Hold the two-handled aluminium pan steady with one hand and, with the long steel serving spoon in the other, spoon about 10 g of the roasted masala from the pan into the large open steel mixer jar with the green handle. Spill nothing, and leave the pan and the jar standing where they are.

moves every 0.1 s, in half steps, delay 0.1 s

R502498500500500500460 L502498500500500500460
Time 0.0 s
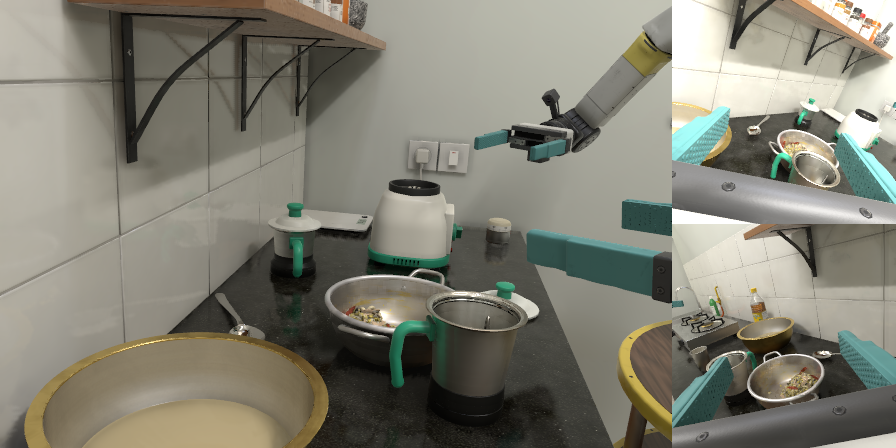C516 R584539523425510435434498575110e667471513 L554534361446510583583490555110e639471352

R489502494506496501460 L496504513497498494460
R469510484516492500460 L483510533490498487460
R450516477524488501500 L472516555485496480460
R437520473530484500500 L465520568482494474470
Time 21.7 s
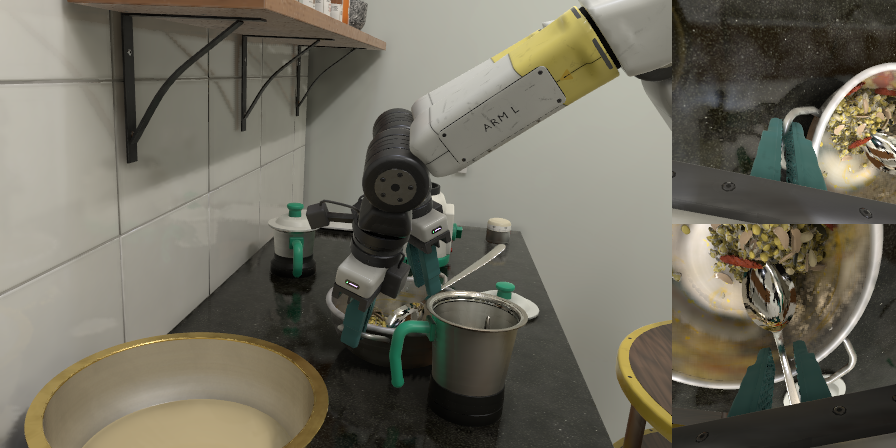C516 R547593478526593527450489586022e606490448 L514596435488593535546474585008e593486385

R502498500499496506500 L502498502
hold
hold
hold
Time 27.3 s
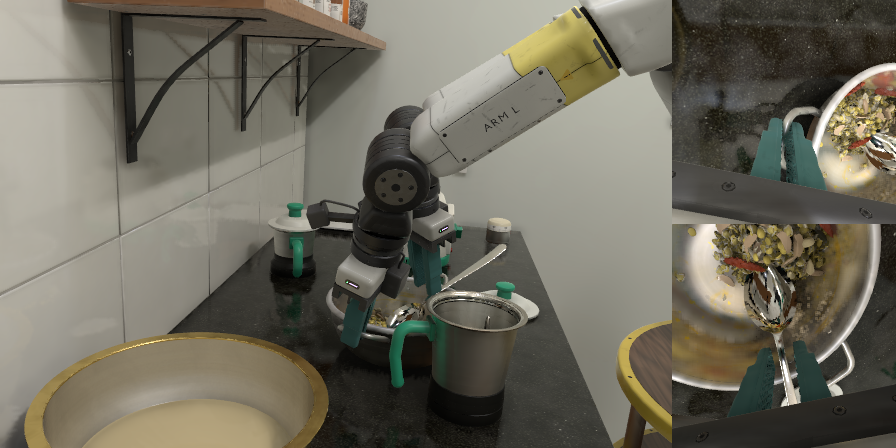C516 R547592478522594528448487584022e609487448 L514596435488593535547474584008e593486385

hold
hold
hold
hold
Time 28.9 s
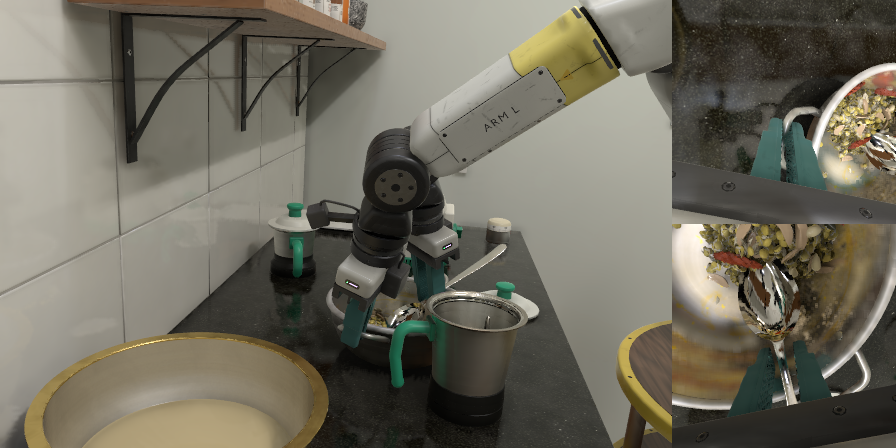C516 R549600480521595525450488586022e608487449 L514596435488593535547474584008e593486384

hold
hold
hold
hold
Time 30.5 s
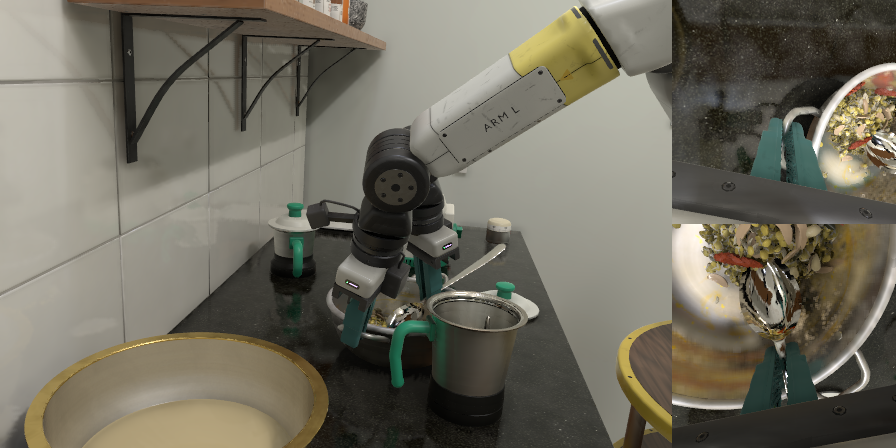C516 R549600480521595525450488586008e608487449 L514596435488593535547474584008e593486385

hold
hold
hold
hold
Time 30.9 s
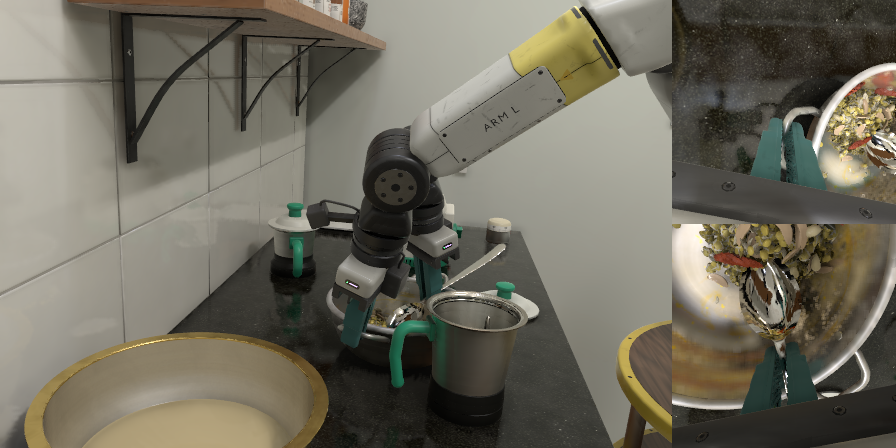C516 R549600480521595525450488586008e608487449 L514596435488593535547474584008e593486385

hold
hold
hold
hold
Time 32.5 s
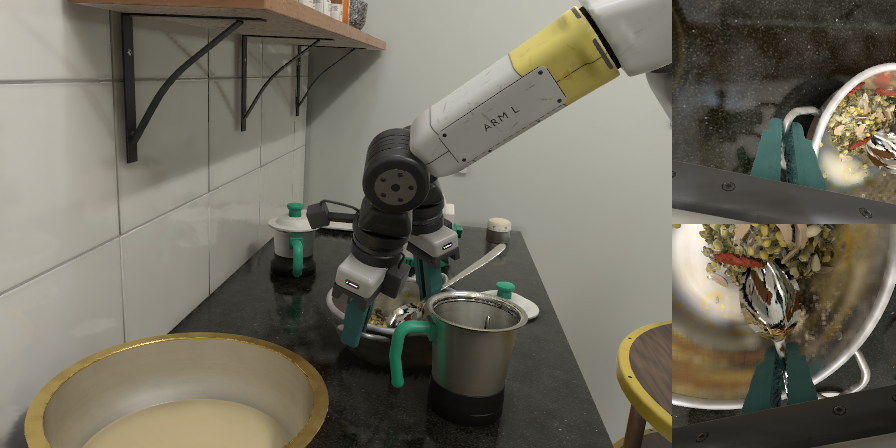C516 R549600480521595525450488586008e608487449 L514596435488593535547474584008e593486385

hold
hold
hold
hold
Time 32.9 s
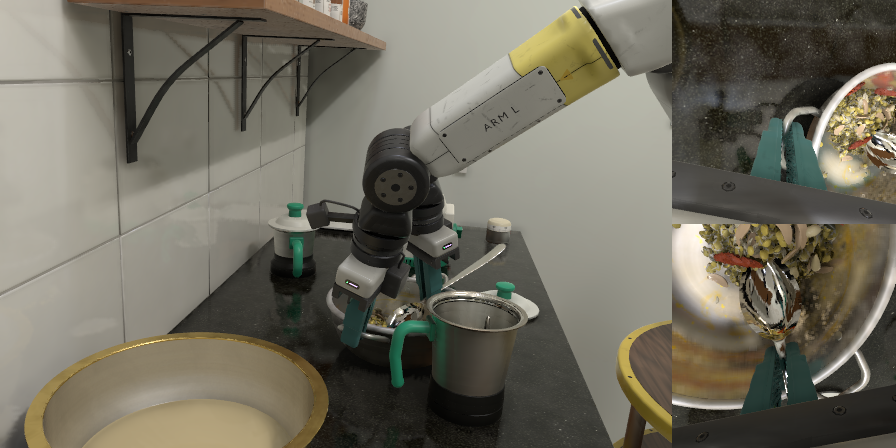C516 R549600480521595525450488586008e608487449 L514596435488593535547474584008e593486385

R506488501503504492500
R508476501505510481500
R507470503506514473500
R505466503507514467500
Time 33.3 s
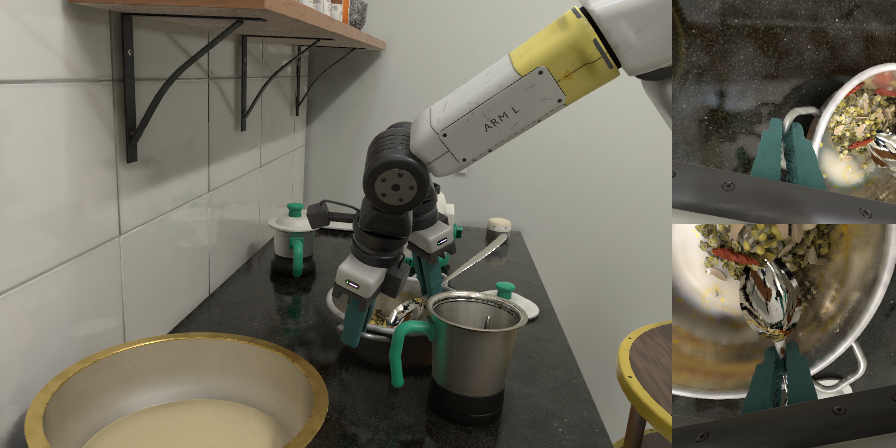C516 R550597480531591526453491588008e606490448 L514596435488593535547474584008e593486385

R503468504507514465500
R503474504505516467500
R505492505504516471500
R503512504501514478500
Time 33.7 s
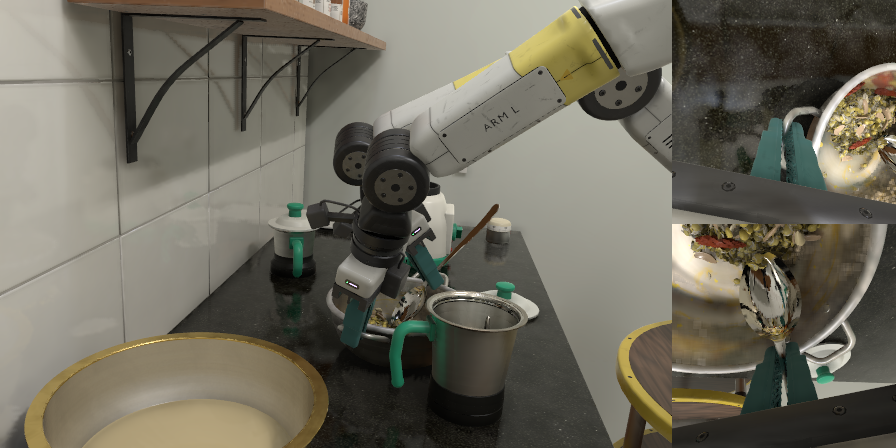C516 R550591481555579525462497592008e595502449 L514596435488593535547474584008e593486385

R492516499497510492500
R483512496495504509500
R479510493495500519500
R477510491493500521500
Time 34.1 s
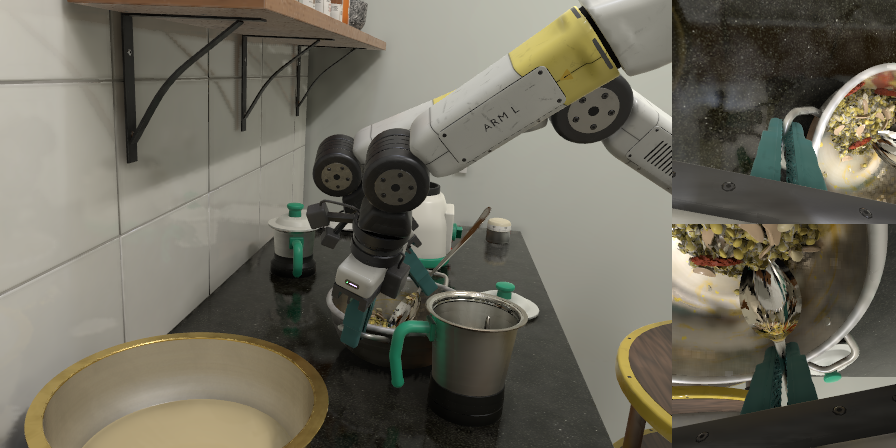C516 R547594480559578520467500594008e589510452 L514596435488593535547474584008e593486384

R475510492493500521500
R475512492493500521500
R475510492493500521500
R477508491493500521500
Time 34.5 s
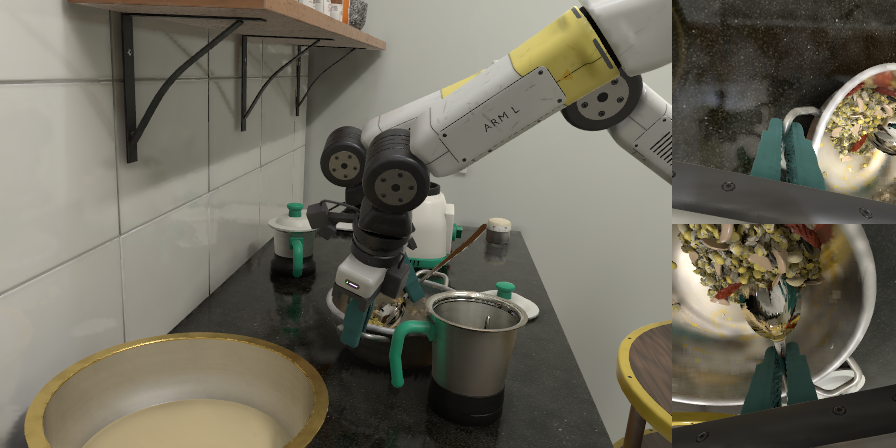C516 R541597478546587516467500594008e591506453 L514596435488593535547474584008e593486384

R483496492495500519500
R489480496494500515500
R496468499496500511500
R504464499497500508500
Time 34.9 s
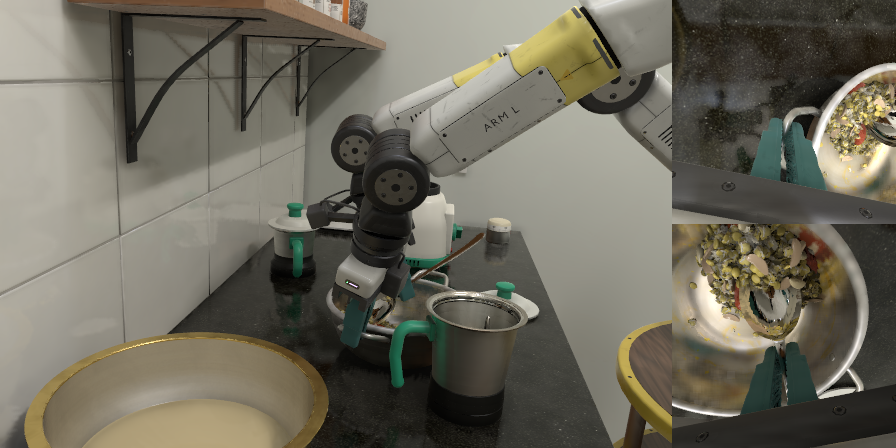C516 R537595477534593512467500594008e595501453 L514596435488593535547474584008e593486384

R511464494496500511500
R520464485494502515500
R531464475495502519500
R538466466493502523500
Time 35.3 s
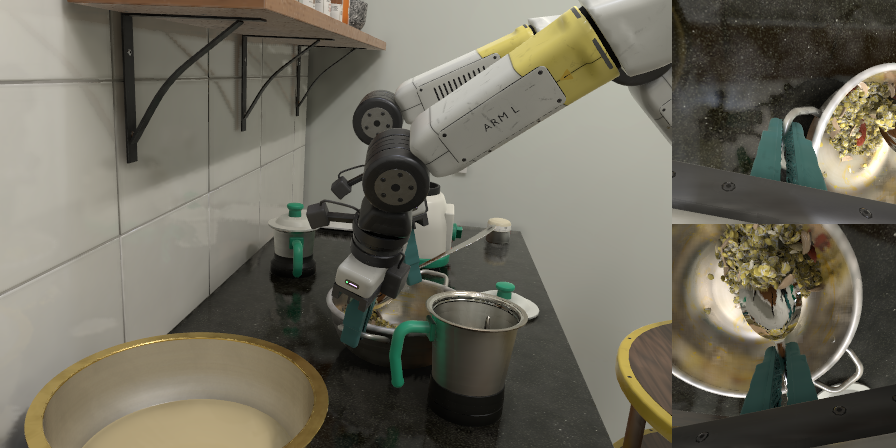C516 R540588474525596508468500595008e603491454 L514596435488593535547474584008e593486384

R539468464492504525500
R537468464491504523500
R532472467493502519500
R525476474496502515500
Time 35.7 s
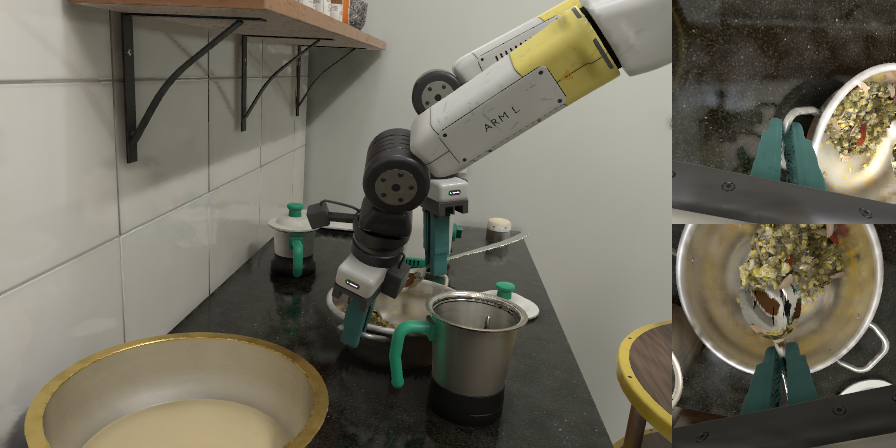C516 R548581466507600502470500595008e621476455 L514596435488593535547474584008e593486385

R514486488497500508500
hold
hold
R502498500
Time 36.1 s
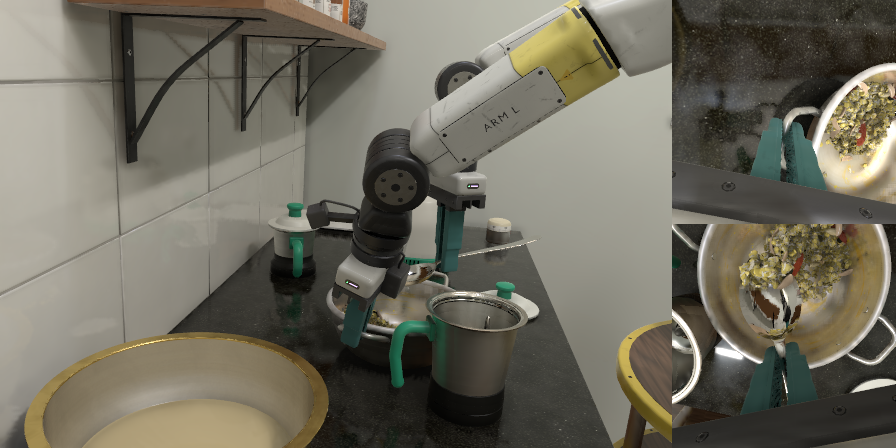C516 R550579464502600500470500595008e628472456 L514596435488593535547474584008e593486385

hold
hold
R507504509503500492500
R514512516507500481500
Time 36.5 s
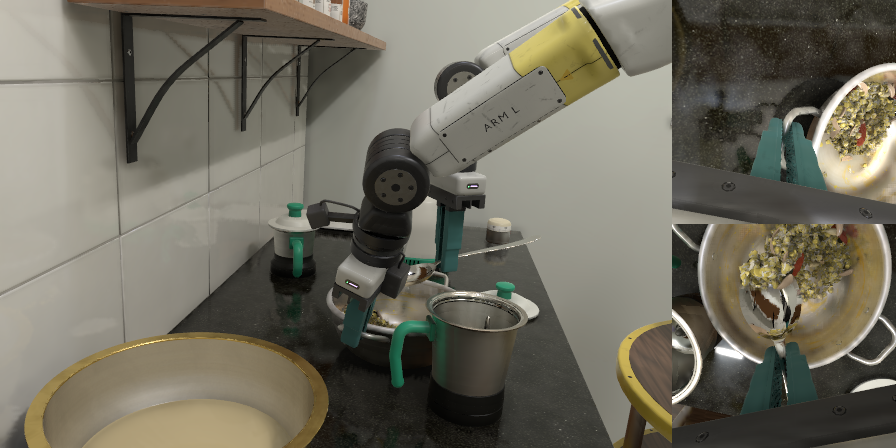C516 R550579464503600501470500595008e628472456 L514596435488593535547474584008e593486385

R517518522508498473500
R520522525510498468500
R518522528511498466500
R516520526511498466500
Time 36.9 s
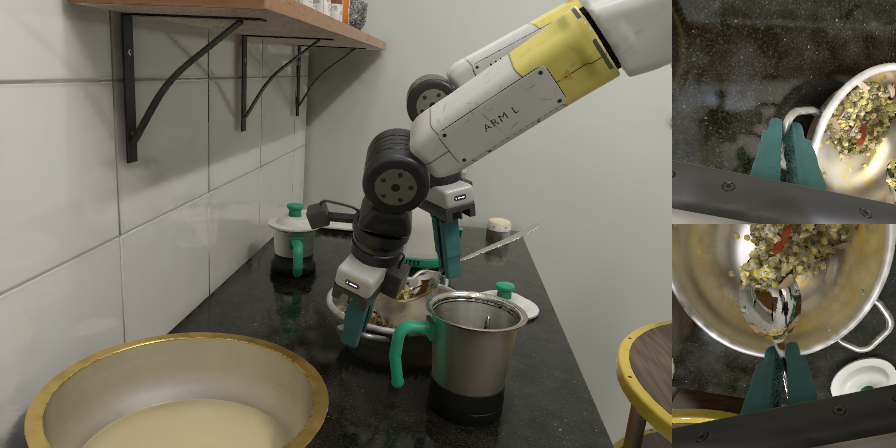C516 R554583469524597508469500595008e618478453 L514596435488593535547474584008e593486384

R513518522511498466500
R511520521512498468500
R506528515509498477500
R499534508504498487500
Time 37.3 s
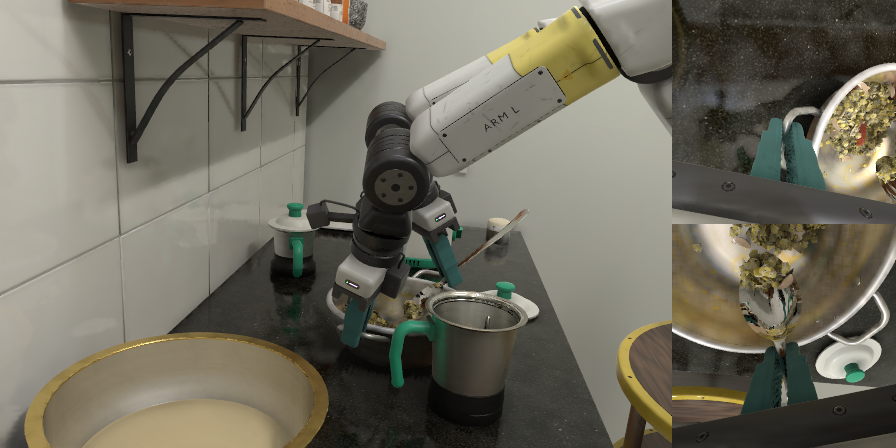C516 R556588473547587516468500595008e605491449 L514596435488593535547474584008e593486385

R494536501
R492536497498500502500
R483526494497500508500
R477514491497500510500
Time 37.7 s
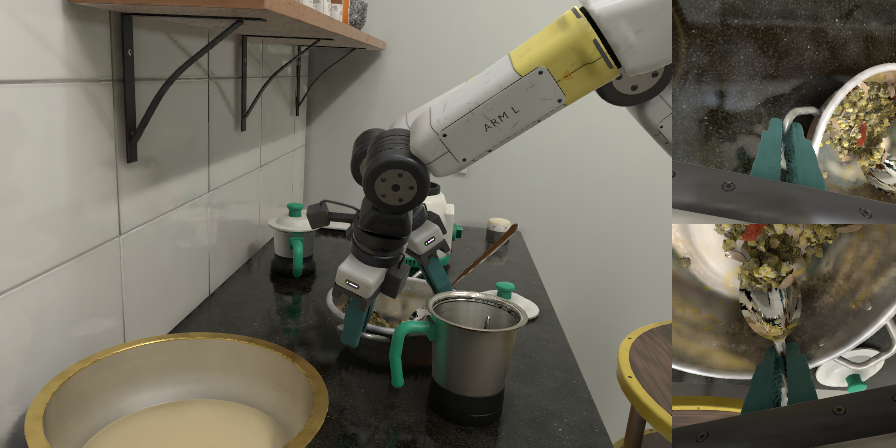C516 R553597473548586517467500594008e598498448 L514596435488593535547474584008e593486384

R474506490497500510500
R473506492496500511500
R473508492496500513500
R475504492496500513500
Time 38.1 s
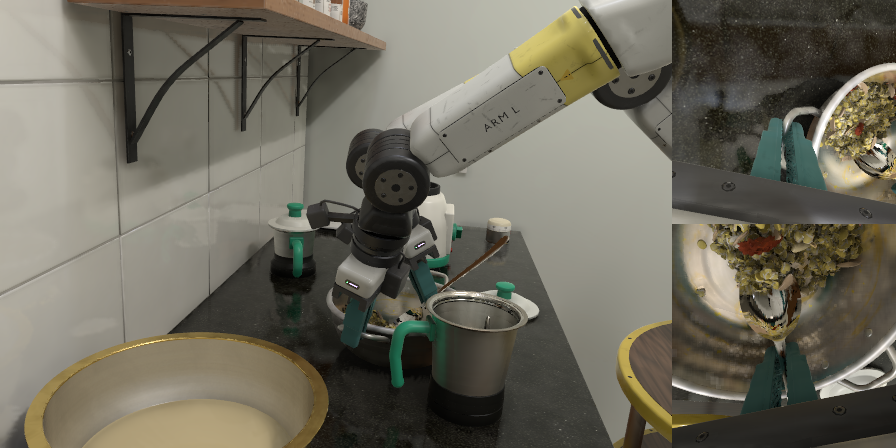C516 R547598471542589515467500594008e598499448 L514596435488593535547474584008e593486384

R479492493496500511500
R485482496497500510500
R493472497497500508500
R502466500497500508500
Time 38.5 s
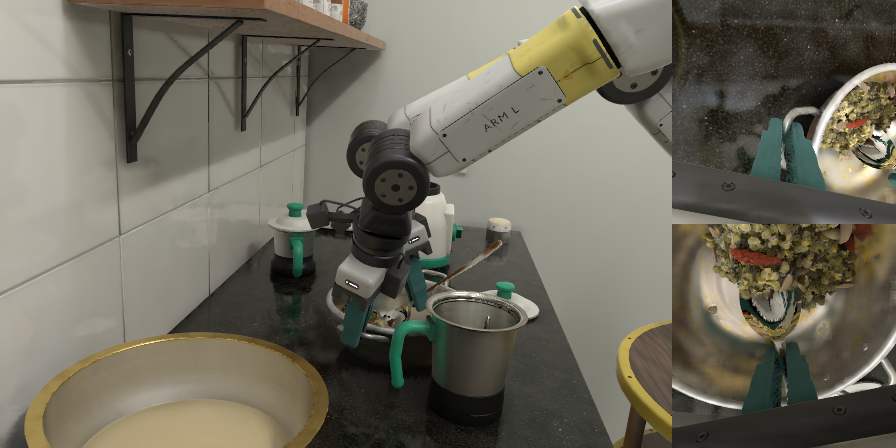C516 R543596470535593512467500594008e599497449 L514596435488593535547474584008e593486384

R506464499497500508500
R510464499496500511500
R514462496494498517500
R521460491491496523500
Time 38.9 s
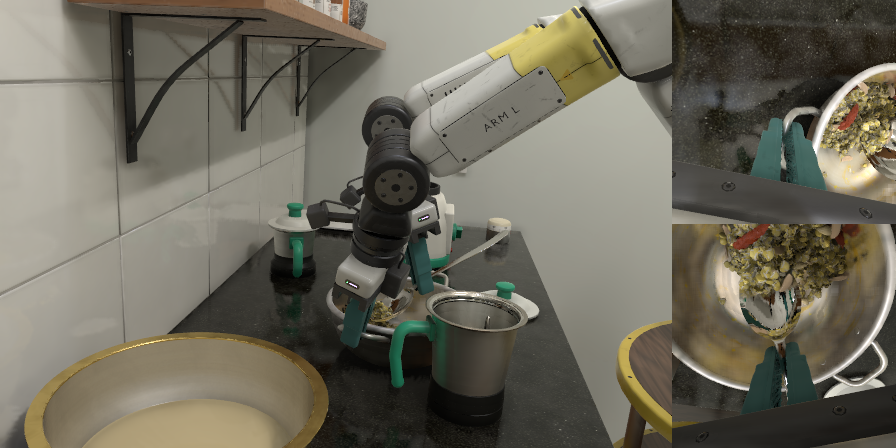C516 R544589469527596510467500594008e605490450 L514596435488593535547474584008e593486384

R526460486490494528500
R524462486490494528500
R518468487491496523500
R513476490492498517500
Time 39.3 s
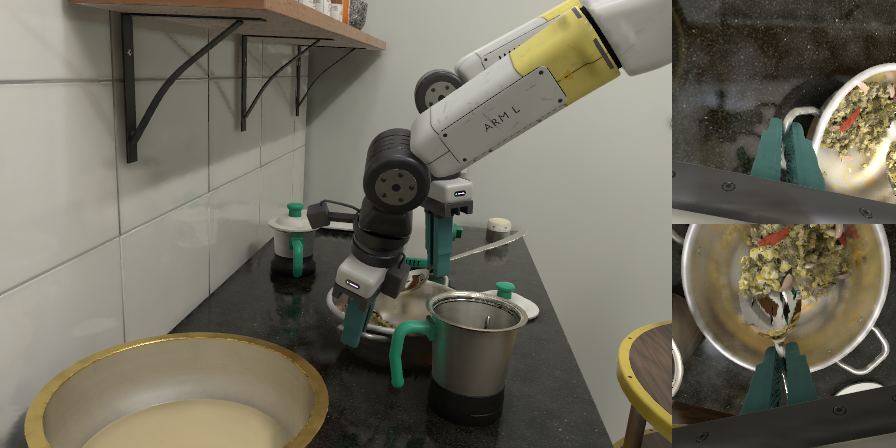C516 R548581466507600503463500593008e621476455 L514596435488593535547474584008e593486384

R509488495
hold
R502498502
hold
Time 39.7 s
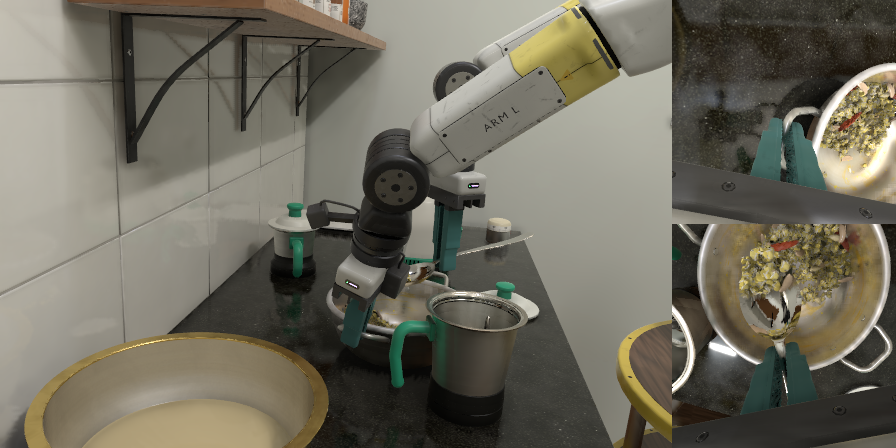C516 R550579465502600501463500593008e628472457 L514596435488593536547474584008e593486384

hold
hold
R517486481494502503500
R532472459488504504500
R541466446486506504500
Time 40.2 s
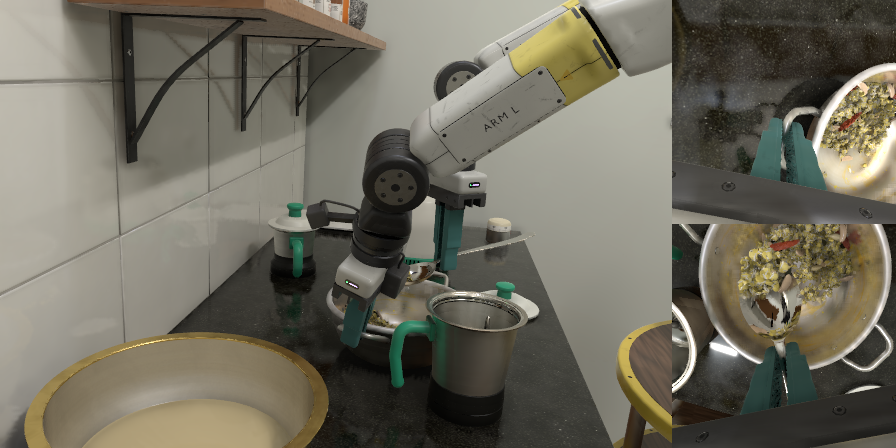C516 R551578464501600499463501593008e630471458 L514596435488593536547474584008e593486384

R542468443486506504500
R544474441484506504500
R545480437484508502500
R547488435482508505500
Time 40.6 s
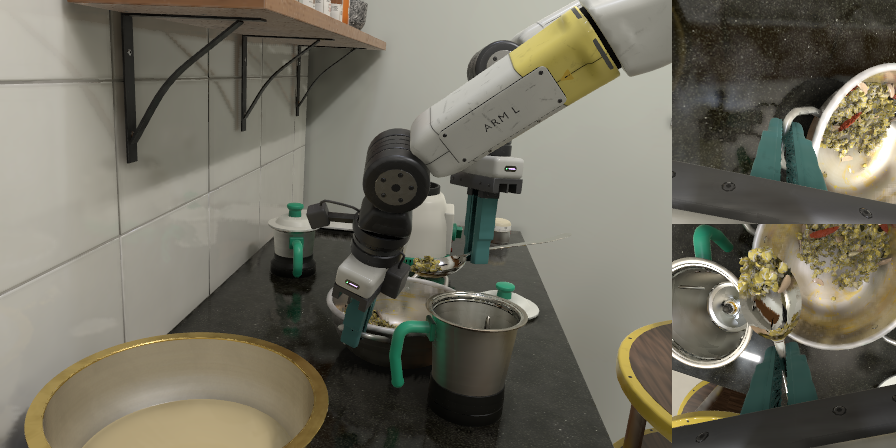C516 R560571451497599489467510594008e641466462 L514596435488593535547474584008e593486384

R549494434482508505500
R549498434480508503500
R545500437480506501500
R534498455475504494500
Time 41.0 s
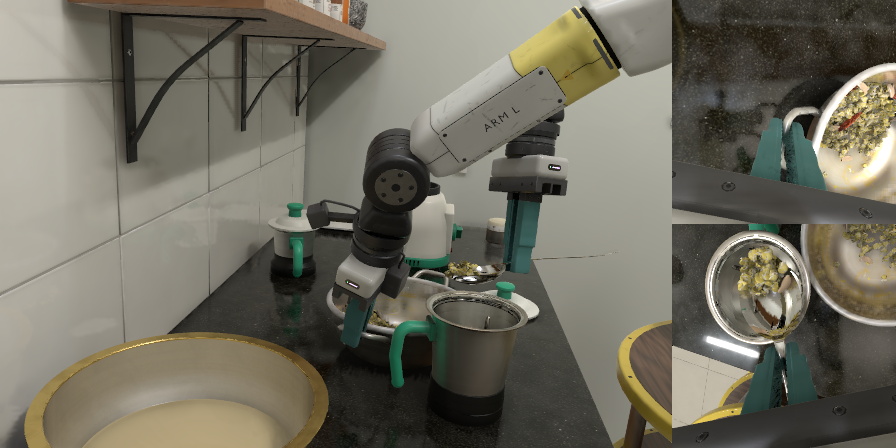C516 R570570436494597476473522594008e651463466 L514596435488593535547474584008e593486385

R521496475472504486500
R509496491469502480500
R502494498469500478500
R500492502469500478500
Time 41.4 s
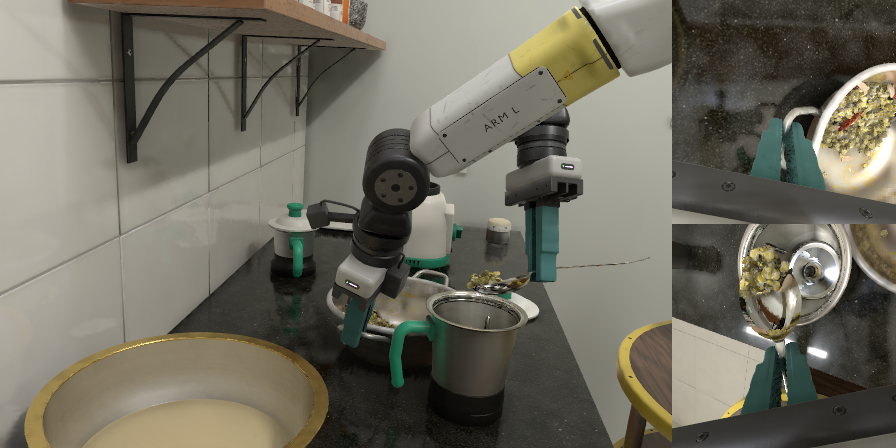C516 R574570429501590457479542588008e649463468 L514596435488593536547474584008e593486384

R500492502469500480500
R502492502469500480500
R503494504471500478500
R501494504471500478500
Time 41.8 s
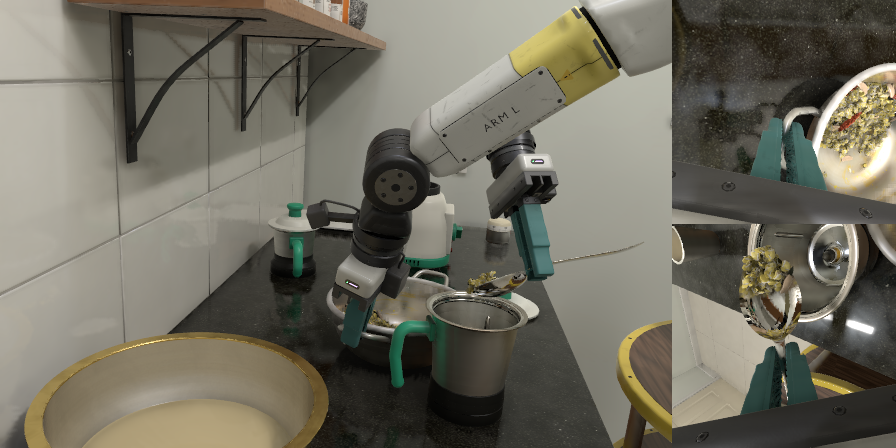C516 R574569430515576437487564576008e637467468 L514596435488593535547474584008e593486384

R501496504471500478500
R501496504469500480500
R499494504469500480500
R499494506471500478500
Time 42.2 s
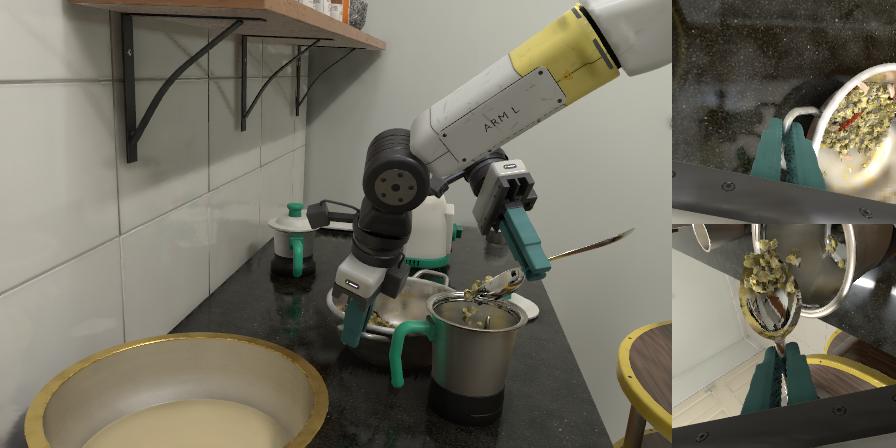C516 R574568430526557422499581559008e624474470 L514596435488593535547474584008e593486384

R501496506471500478500
R499496506471500478500
R499498504471500478500
R499498506471500480500
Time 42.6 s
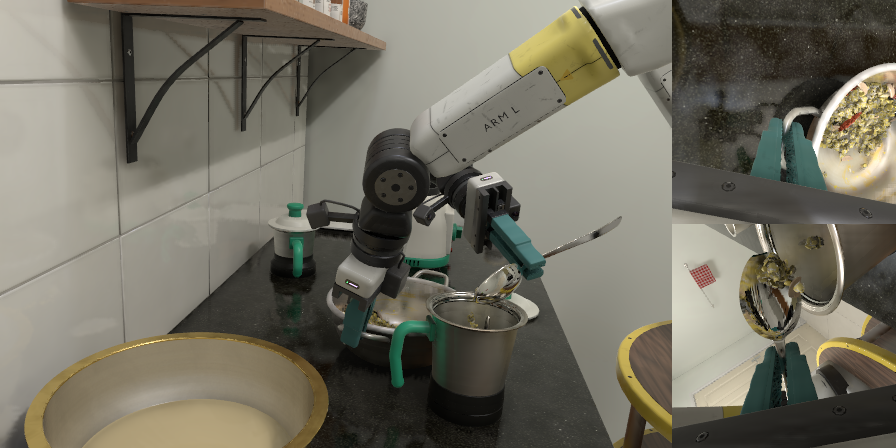C516 R573567432534533412514591540008e611483474 L514596435488593535547474584008e593486384

R499498506471500482500e452550533
R499498504478500485500e465542537
R501498504484500488500e476530530
hold
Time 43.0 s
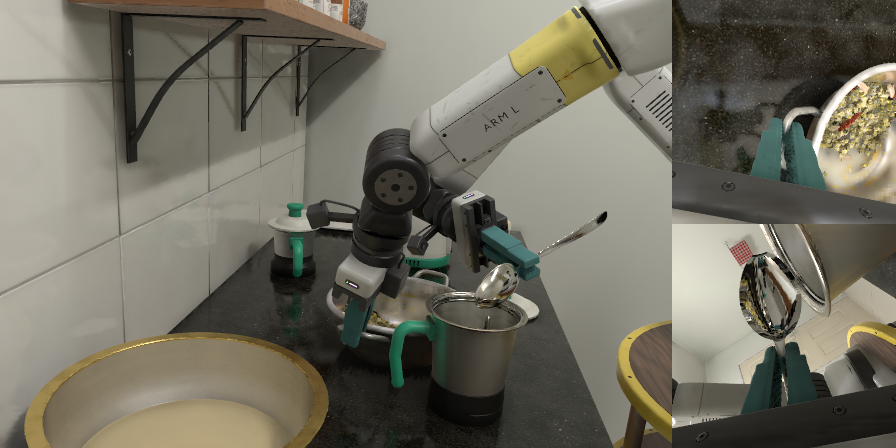C516 R572567433537510408527594521008e601492480 L514596435488593535547474584008e593486384

hold
R502498500500500500500
hold
hold
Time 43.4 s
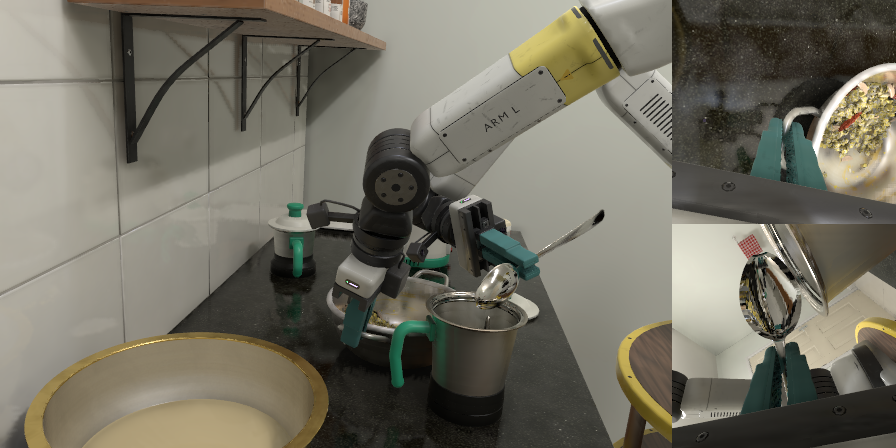C516 R572567433537506407529594518008e600494482 L514596435488593535547474584008e593486384

hold
R504494497507500507500e513486508
R506490497516500512500e532468512
R508486497525500517500e544456500
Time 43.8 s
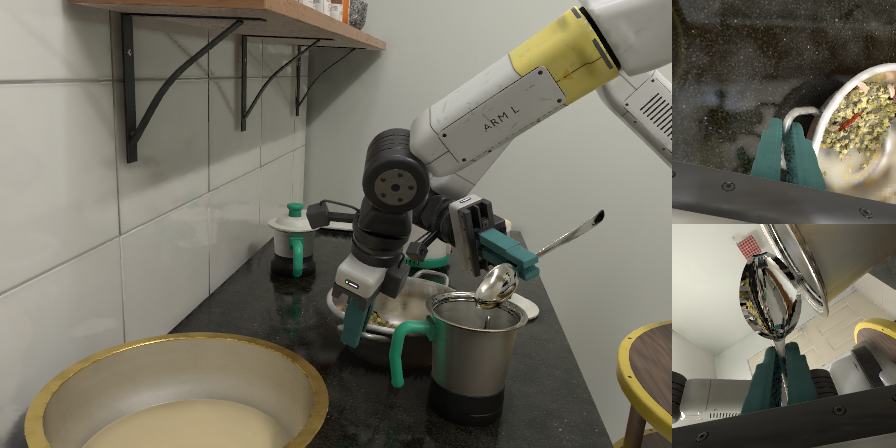C516 R572566433537508408528594519008e602493482 L514596435488593535547474584008e593486384

R505486495527500520500
R505488493530498524500
R503492493528496524500
R501496494526492525500
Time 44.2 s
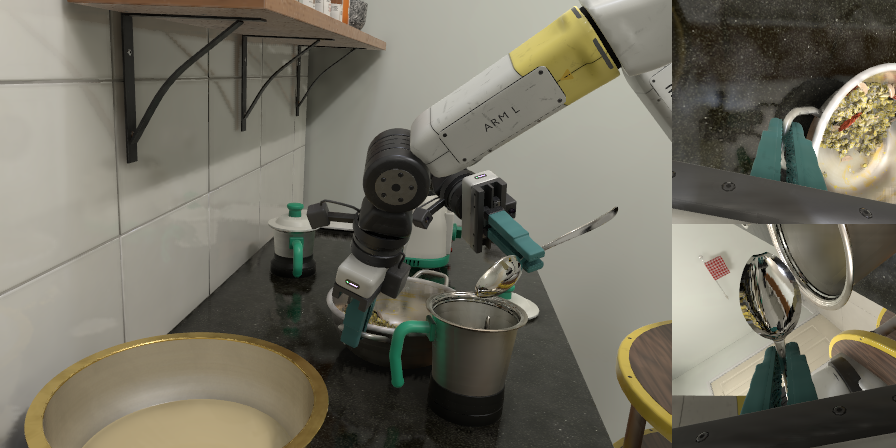C516 R573564432535532412514591538008e613482480 L514596435488593535547474584008e593486385

R499500494524490525500
R497504494520488527500
R495506495518486528500
R495508497518486530500
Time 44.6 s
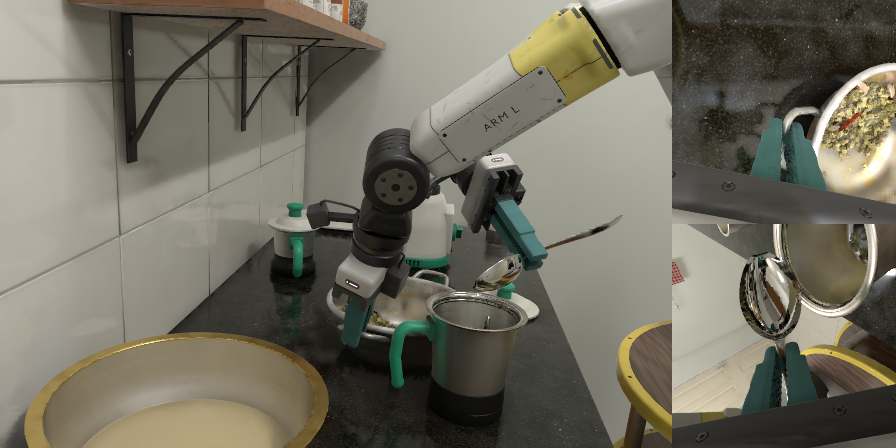C516 R572564430532553422493584554008e621475476 L514596435488593535547474584008e593486385

R493508497516486530500
R493508495514486530500
R491510495514486530500
R492510497514486530500
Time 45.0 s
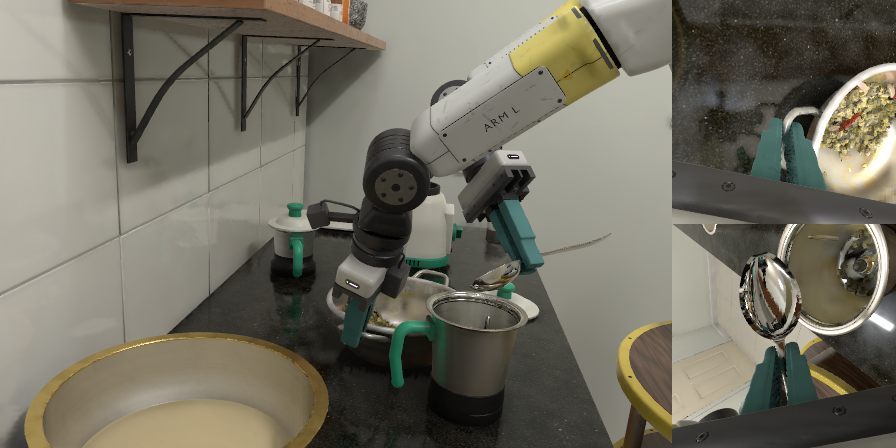C516 R570566429526569433469572562008e627472474 L514596435488593535547474584008e593486385

R492510497513486531500
R490508497511488531500
R490508497508488529500
R492506497505490523500
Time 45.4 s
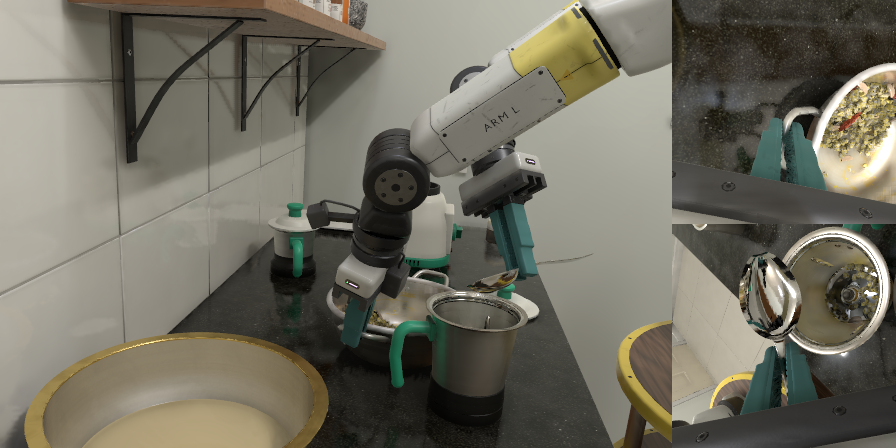C516 R567569428514581443445554564008e634468472 L514596435488593535547474584008e593486385

R496504499502494516500
R500500500501498508500
hold
hold
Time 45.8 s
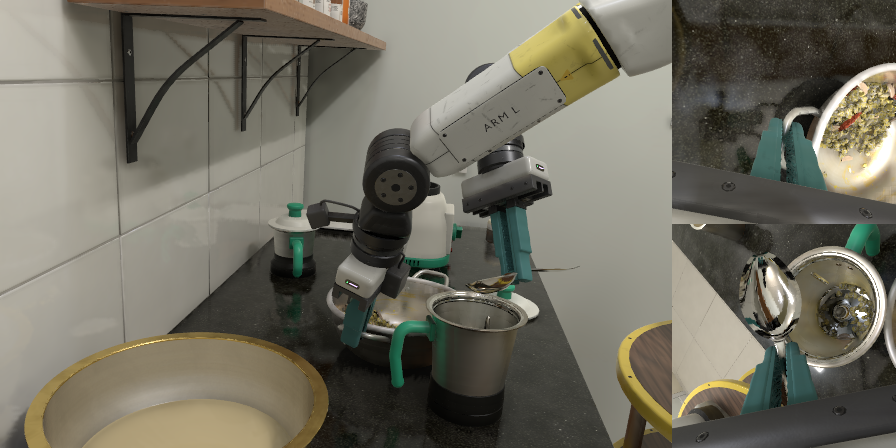C516 R566570428508583445438547562008e636468472 L514596435488593535547474584008e593486384

hold
R497498535505496503500
R494496572511490506500
R492496596514488510500
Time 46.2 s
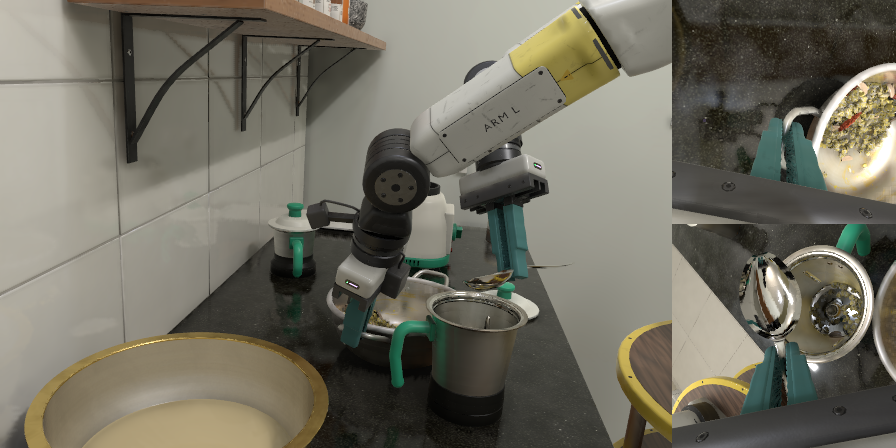C516 R565570433508585448435544562008e636467473 L514596435488593535547474584008e593486385

R490498609516486512500
R486498613518484512500
R478500612518482514500
R460506603519478517500
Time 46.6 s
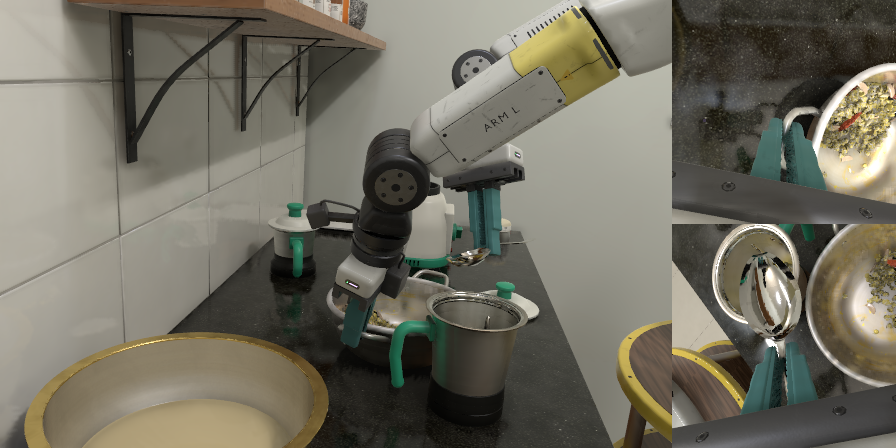C516 R562570456505591459425531559008e637467477 L514596435488593535547474584008e593486384

R443512591519476517500
R424516572515474518500
R407518554513472518500
R399520539511472519500
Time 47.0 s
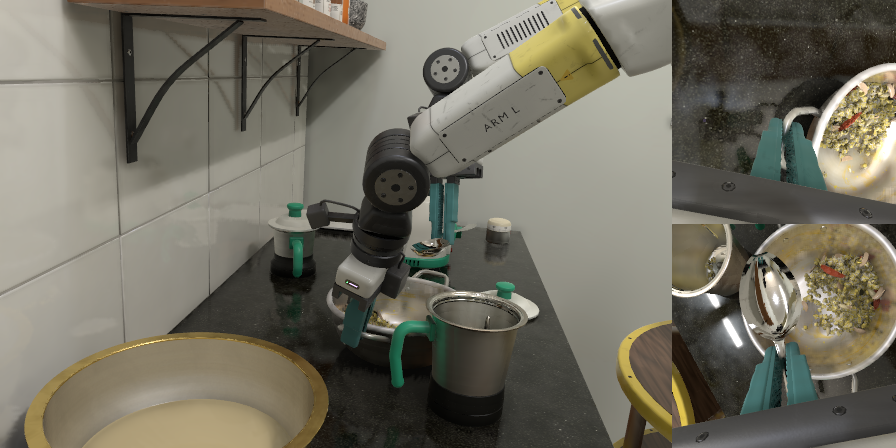C516 R547573475500596470412514546008e629471479 L514596435488593535547474584008e593486384

R395520529507472519500
R394520523505472518500
R394522523505472518500
R393524516503472522500
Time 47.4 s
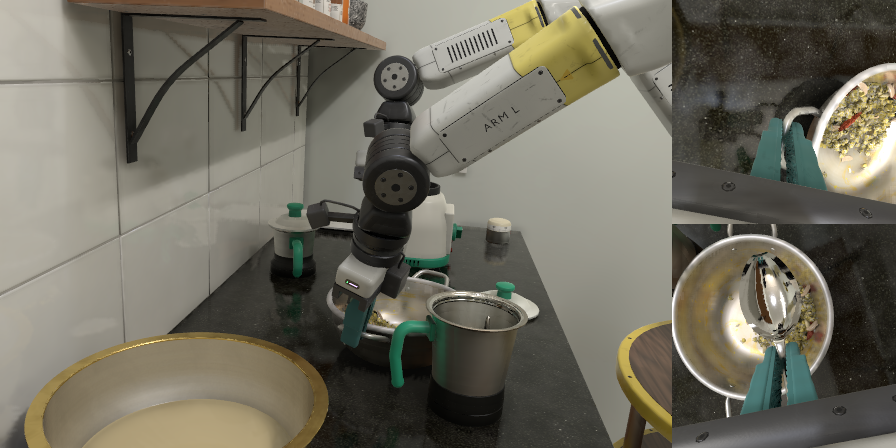C516 R521578482493597475403499523008e608486481 L514596435488593535547474584008e593486384

R394528507503472524500
R398532495501470524500
R401536484499470524500
R407540475499470524500
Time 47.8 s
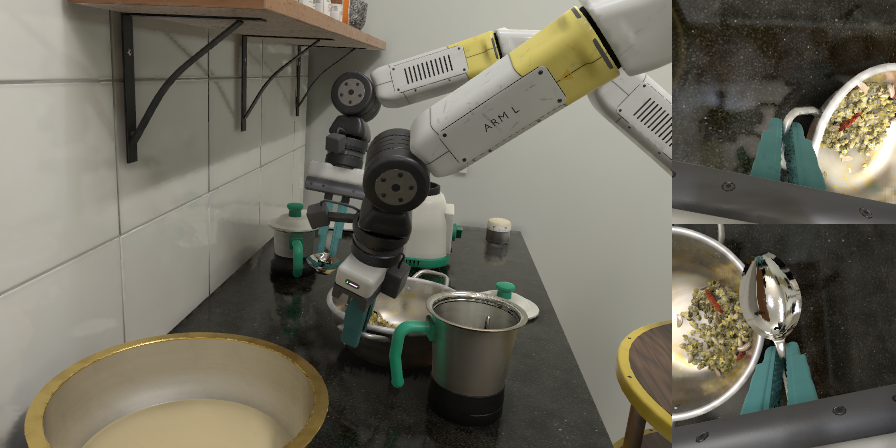C516 R498585482483595474402483500008e595501484 L514596435488593535547474584008e593486384

R415544468498472525500
R424548467497478521500
R438554475496484517500
R453560483497490510500
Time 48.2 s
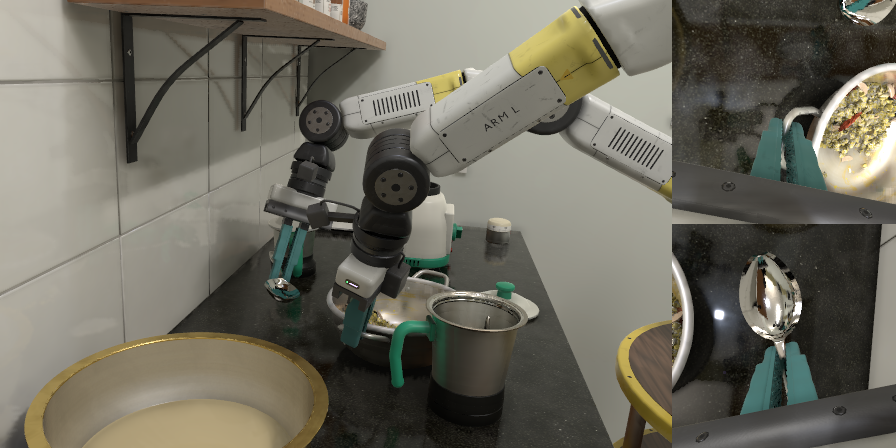C516 R483595477476592470406470485008e587514485 L514596435488593535547474584008e593486384

R466560491
R475554494
R483544496
R490534497500500502500
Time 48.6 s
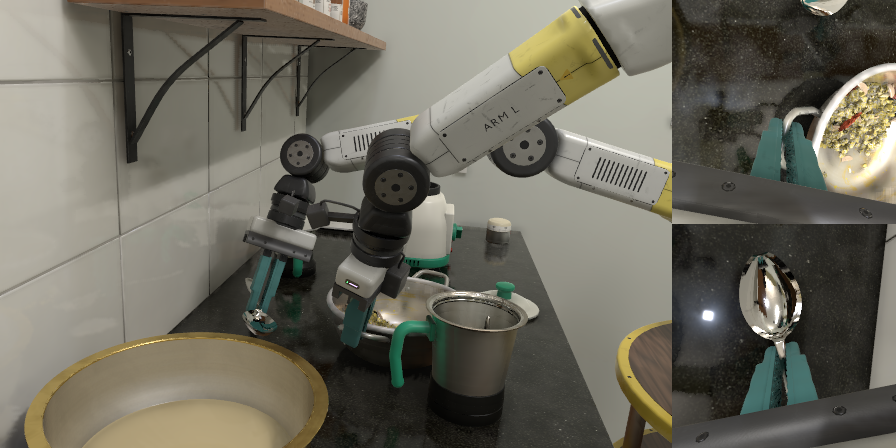C516 R474609475474591468407467482008e579534484 L514596435488593535547474584008e593486384

R496524499
R500512500
hold
hold
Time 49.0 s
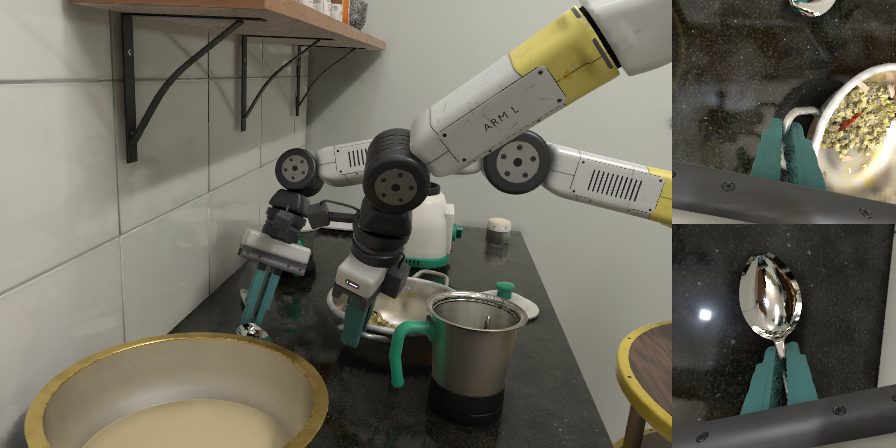C516 R473612475473591468408467482008e578538484 L514596435488593535547474584008e593486384

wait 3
R506498499
hold
hold
R504498499500500500511 L502498500500500500518
hold
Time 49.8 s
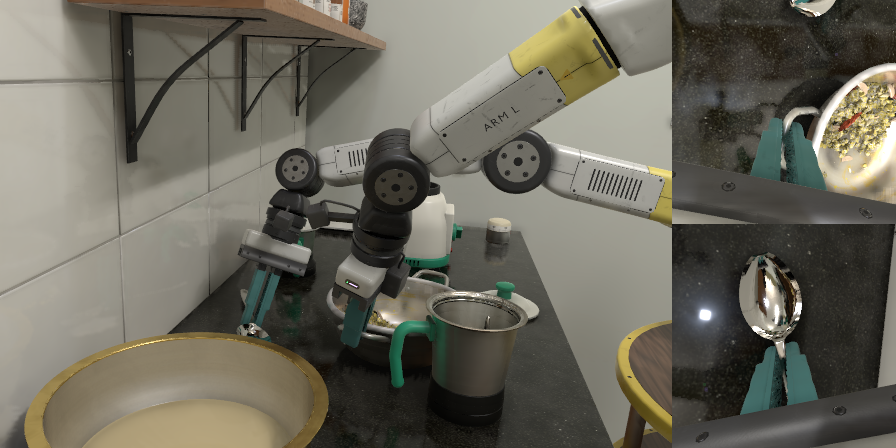C516 R473612475473591468407467482008e578538484 L514596435488593535547474584008e593486384

hold
hold
hold
hold
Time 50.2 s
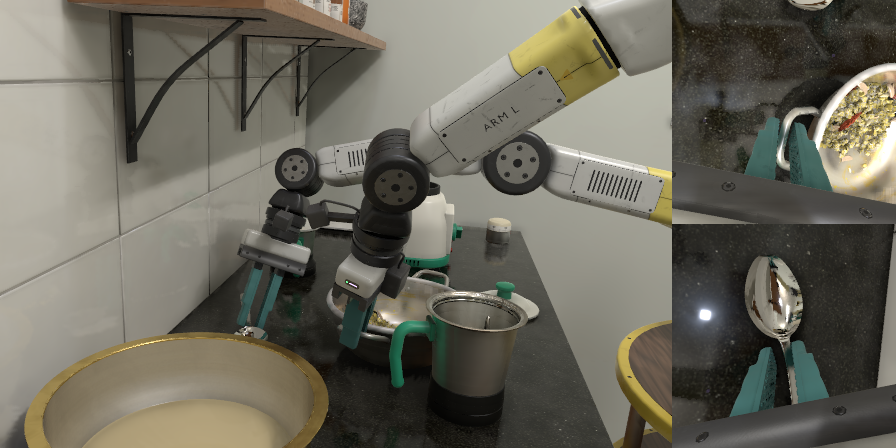C516 R473612475473591469407467482019e578538484 L514596435488593536547474584025e593486384

R506494501 L504496499
R511474506 L505476493
R518450512500500500540 L508454487500500500540
R528434512500500500540 L510438484500500500540
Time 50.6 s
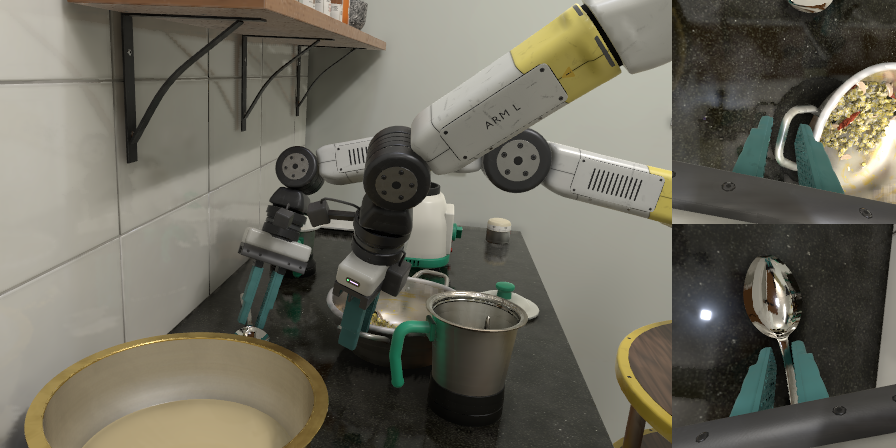C516 R474609476473591468407467482019e580533485 L514592434488593535547474584036e596483384

R536428511500500500540 L514430486500500500533
R548418507500500500540 L520418487
R559408502500500500540 L525408488
R563406501500500500522 L527404490
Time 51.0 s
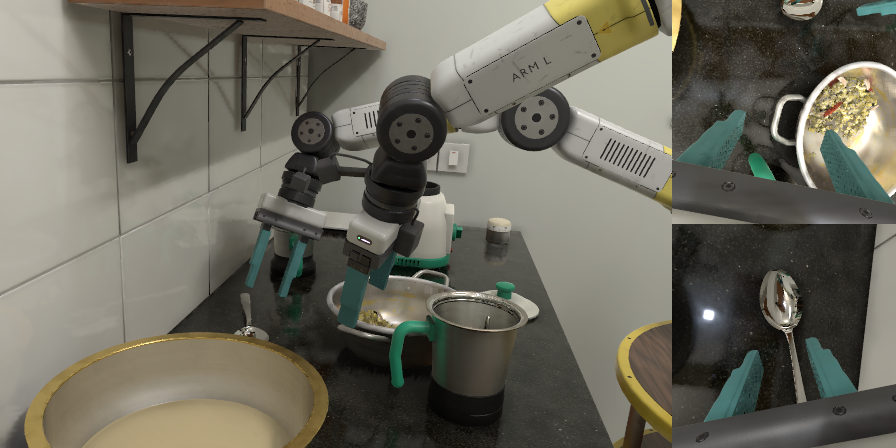C516 R482592478473591468408467482059e589511486 L518576431488593535547474584080e605476383

R559412502 L527410490
R547432501 L521428491
R532452499 L513450494
R516476500 L508476499
